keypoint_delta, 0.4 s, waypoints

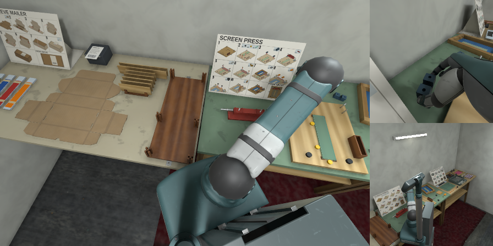R 633 723 661, -6 79 61, 100 0 9, 34, tips 15 13 124, 15 79 125, 6 44 64. Base. Camera 766, 0 87 50, 100 0 0

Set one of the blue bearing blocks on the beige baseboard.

R454435450514500501484500498t500512499i501489499m500500499 B500500500
